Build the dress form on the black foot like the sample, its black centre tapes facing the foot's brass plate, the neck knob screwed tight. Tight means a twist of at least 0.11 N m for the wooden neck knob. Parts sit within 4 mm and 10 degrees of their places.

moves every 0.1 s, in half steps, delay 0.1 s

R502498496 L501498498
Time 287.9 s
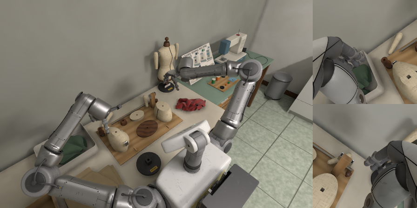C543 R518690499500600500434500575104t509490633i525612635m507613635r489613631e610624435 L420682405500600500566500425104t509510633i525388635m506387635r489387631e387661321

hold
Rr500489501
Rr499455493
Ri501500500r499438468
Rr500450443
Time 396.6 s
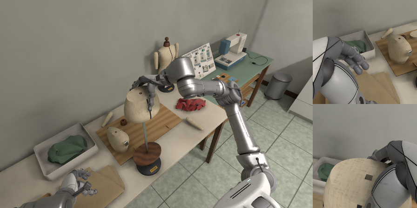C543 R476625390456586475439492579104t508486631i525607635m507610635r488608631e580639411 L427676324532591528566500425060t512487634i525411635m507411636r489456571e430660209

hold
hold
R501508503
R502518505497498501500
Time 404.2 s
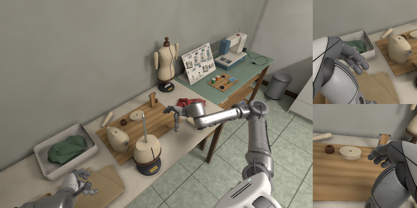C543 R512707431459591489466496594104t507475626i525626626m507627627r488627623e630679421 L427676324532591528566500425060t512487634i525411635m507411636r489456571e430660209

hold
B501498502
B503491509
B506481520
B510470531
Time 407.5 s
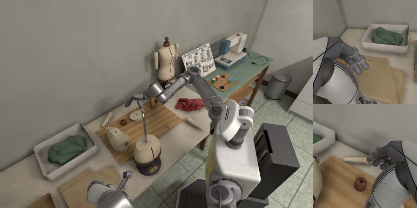C543 R454715463473592470422497562104t508481628i525620630m507620631r488621627e559681516 L447676319510591541597500477060t512487634i525411635m507411636r489456571e516660227

R501566573505520496500t501505503i500495503m500495503r500495503
R498568574505520496500t500500499i500495502m500496502r500496501
R498566574505520496500t500499499
R500568571505518496500t500502501m500498500e507524504
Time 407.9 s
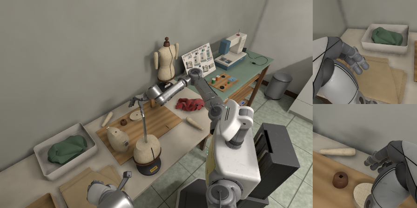C543 R453729479472593477431498572104t508487631i525612635m507612635r488612631e563686517 L447676319509591541597500478060t512487634i525411635m507411636r489456571e516660227

R501566564506516497500t500503502e503520504
R499564547505512498500t501505502
R497560526t500504501i500498501m500499500
R498552512t500507501i500495501m500497500
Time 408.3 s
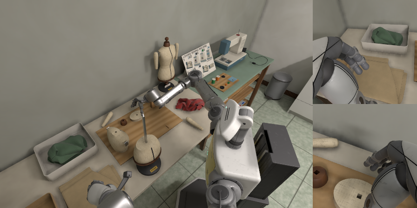C543 R453743491473594482438497579104t509491633i525611635m507611635r488612631e564690518 L447676319509591541597500478060t512487634i525411635m507411636r489456571e516660227

R500538504t500501500i500501500m499500500
R501520503t500498500i500503499m500501500
hold
Rt500499500
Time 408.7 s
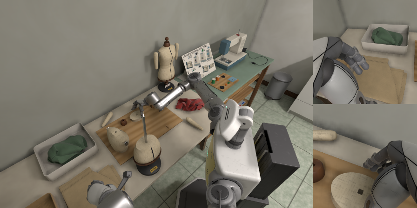C543 R452750492472595483439497579101t509492633i524608636m506610635r488612631e564695517 L447676319509591541597500477060t512487634i525411635m507411636r489456571e516660227

R501498498
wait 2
R501518503
R497536505500502500500
R495544509
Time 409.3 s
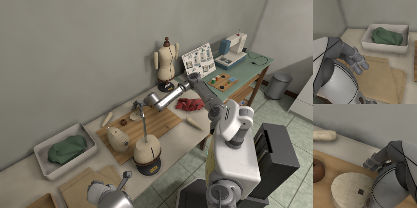C543 R452751492472594483439496579101t509492634i524607636m507610635r488612631e564696517 L447676319509591541597500478060t512487634i525411635m507411636r489456571e516660227

R496536507
R500520504
hold
R503498499
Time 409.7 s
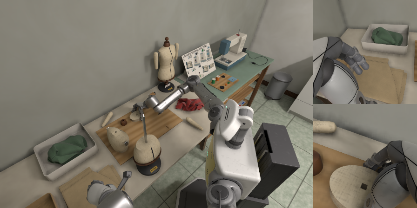C543 R451759494472595483439497579101t509492634i524607636m507610635r488612631e563701517 L447676319510591541597500478060t512487634i525411635m507411636r489456571e516660227

hold
Rt500502500m500498500r500497500
Rt501505500i500500499m500495500r500493500
Rt501508500i500496499m500492500r500491500
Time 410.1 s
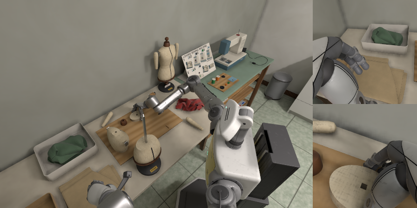C543 R451759494472595483439497579100t509492634i524607636m507610635r488611631e563701517 L447676319509591541597500478060t512487634i525411635m507411636r489456571e516660227

Rt502509500i501494499m500490500
Rt501505500m500495500r500494500
Rt500501500i500504499m500499500
Rt500513501i499499501m500497500
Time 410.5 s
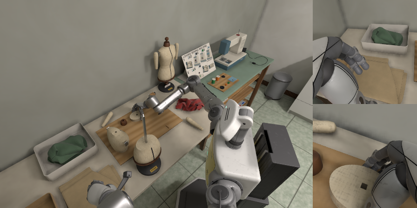C543 R451759494472595483439497579086t510500633i525601636m507602635r488601631e563701517 L447676319510591541597500478060t512487634i525411635m507411636r489456571e516660227

Rt501524501i499491502m500494500
Rt501531499i499485502m500490500r500496501
Rt501529498r500494501
Rt501529498i499486501m500488499
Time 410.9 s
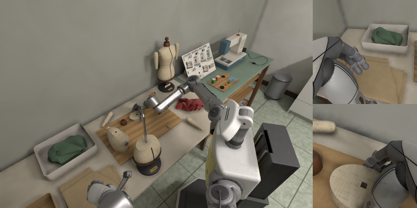C543 R451759494472595483439497579083t511503634i525602636m507603635r488600631e563701517 L447676319510591541597500477060t512487634i525411635m507411636r489456571e516660227

Rt501528498
Rt501529498
Rr501494500
Rm500489500r501491500
Rr501488500
hold
Rr501488500
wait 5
R502472501
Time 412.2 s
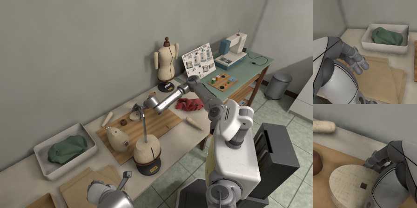C543 R451759494472595483439497579083t511502634i524601636m507601635r489597632e563701517 L447676319510591541597500478060t512487634i525411635m507411636r489456571e516660227

R503446499
R502424496500496500500e503456504
R504418493500490500500e503450504
R506422485500480500500e511452506
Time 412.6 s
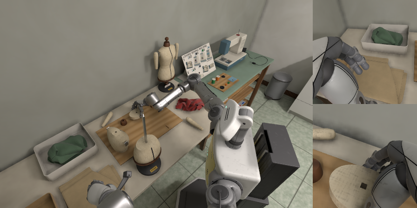C543 R451750493472595482439497579083t511502634i524601636m507601635r489597632e564696517 L447676319510591541597500477060t512487634i525411635m507411636r489456571e516660227

R508438477500470500500e516460504
R508452473500464500500
R508460473500462500500
R509468471498462499500
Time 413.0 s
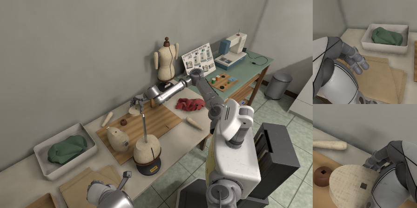C543 R452737489476595478425496566083t511502634i524601636m507601635r489597632e567686518 L447675319510591541597500477060t512487634i525411635m507411636r489456571e516659226

R507468470499462502500
R507468470499462502500
R509470471500462500500
R508470473500462500500
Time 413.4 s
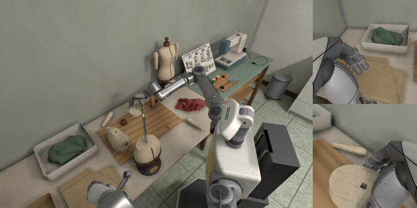C543 R454731483483594472410496543083t511502634i524601636m507601635r489597632e570682518 L447676319510591541597500477060t512487634i525411635m507411636r489456571e516659226

R507470470500462500500
R507470470498462499500
R509468471498462499500
R508468473500462500500
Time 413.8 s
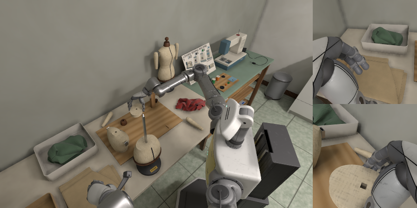C543 R455725476491595468402497517083t511502634i524601636m507601635r489597632e570677518 L447676319509591541597500478060t512487634i525411635m507411636r489456571e516659226

R506468472500462500500
R507470470500462500500
R508470468500462500500
R508468468500462500500
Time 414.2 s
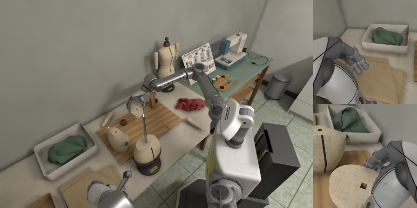C543 R457719470500594467401497490083t511502634i524601636m507601635r489597632e567675517 L447676319509591541597500478060t512487634i525411635m507411636r489456571e516659226

R507468470500462500500
R507468470500462500500
R507470470500462500500e465498490
R509472471500466500500
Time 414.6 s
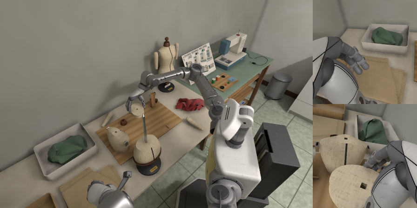C543 R459713464509595469407496464083t511502634i524601636m507601635r489597632e561676516 L447676319509591541597500478060t512487634i525411635m507411636r489456571e516659226

R507472474500468500500
R505476478500474500500
R505482482500480500500
R506490489500488500500
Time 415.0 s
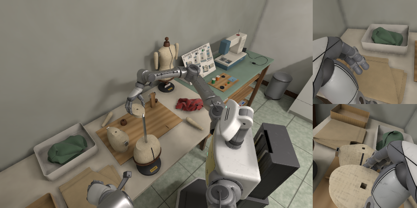C543 R460708459516595471418496443083t511502634i524601636m507601635r489597632e555675514 L447676319509591541597500478060t512487634i525411635m507411636r489456571e516660227

R504496497
hold
R502498501
hold
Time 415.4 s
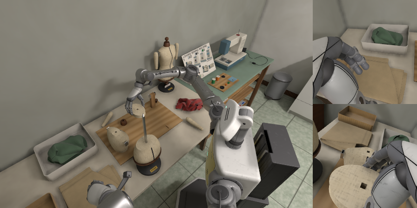C543 R460707458517595472421496439083t511502634i524601636m507601635r489597632e553675514 L447676319509591541597500477060t512487634i525411635m507411636r489456571e516660227

R503494499 L503494499
R503484499e494488499 L503484499e495488502
R502472501e494474499 L502472501e495476502
R502462501e494464499 L502464501e495464502
R504456500e494460499 L504456500e495460502
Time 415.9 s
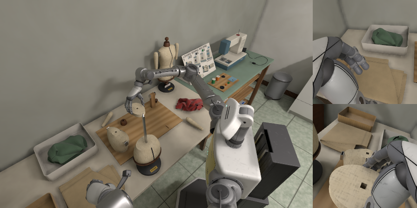C543 R460704457517595472421496439083t511502634i524601636m507601635r489597632e553673514 L447673319510591541597500478060t512487634i525411635m507411636r489456571e516658227

R503446499e494454499 L503446499e494456503
R503444499e493454496 L503444499e491458504
R502450501e494458499 L503450499e491462504
R502454501e494460499 L502454501e492460502
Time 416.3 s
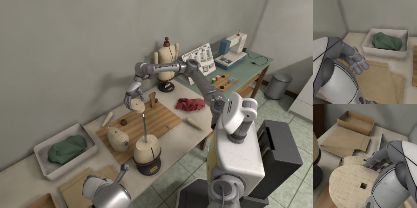C543 R460694457517595472421496439083t511502634i524601636m507601635r489597632e553663513 L447663319509591541597500478060t512487634i525411635m507411636r489456571e516649227

R503456499e494458499 L502456501e495456502
R503454499e494456499 L503454499e496456503
R503456499e494460499 L504456500e496460503
R503458499e494464499 L504460500e495464502
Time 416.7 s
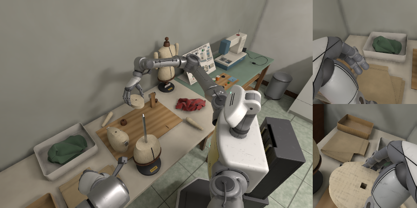C543 R460685457517595472421497439083t511502634i524601636m507601635r489597632e553654513 L447653319510591541597500477060t512487634i525411635m507411636r489456571e516640227

R503456499e494460499 L503456499e494462503
R502460501e494462499 L503460499e495462502
R502458501e494460499 L503458499e495460502
R504456500e494458499 L502456501e495458502
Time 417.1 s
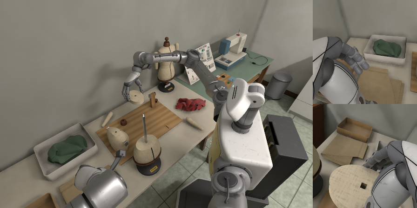C543 R460676457517595472421497439083t511502634i524601636m507601635r489597632e553646513 L447645319510591541597500477060t512487634i525411635m507411636r489456571e516631227

R504452500e494458499 L502452501e494458503
R503456499e494462499 L503456499e494460503
R503458499e494460499 L503458499e495460502
R503456499e494458499 L503456499e495458502
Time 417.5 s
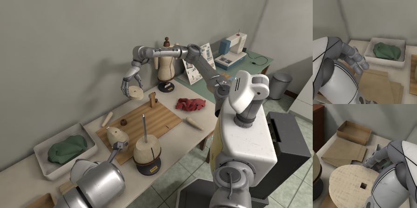C543 R460667458517595472421496439083t511502634i524601636m507601635r489597632e553637513 L447636319510591541597500477060t512487634i525411635m507411636r489456571e515622227

R502454501e494456499 L504454500e495458502
R502452501e494456499 L504454500e495456502
R503452499e494456499 L503452499e494456503
R504454500e494458499 L503454499e494458503
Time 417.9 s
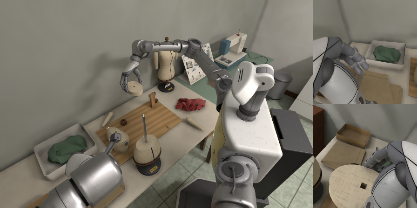C543 R460658458517595472421496439083t511502634i524601636m507601635r489597632e553628513 L447627319509591541597500478060t512487634i525411635m507411636r489456571e516613227

R504460500e494462499 L503460499e495460502
R503470499e496466500 L503472499e498462499
R503482499e494478499 L503482499e497476501
Re494492499 Le497492501
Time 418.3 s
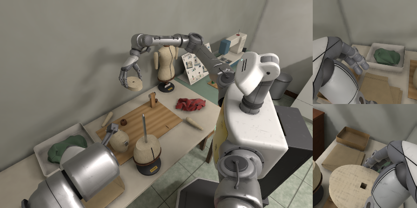C543 R460650457517595472421496439083t511502634i524601636m507601635r489597632e553619514 L447619319510591541597500478060t512487634i525411635m507411636r489456571e516604227

hold
L502496501
hold
hold
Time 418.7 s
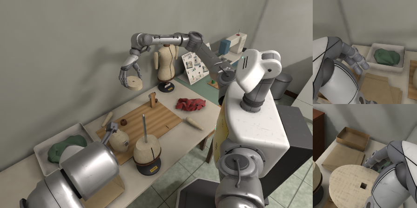C543 R460650457517595472421497439083t511502634i524601636m507601635r489597632e553618514 L447619319510591541597500477060t512487634i525411635m507411636r489456571e516603226

R511498492504490502500
R520498484504480505500
R528500474508472507500
R532502470510468508500
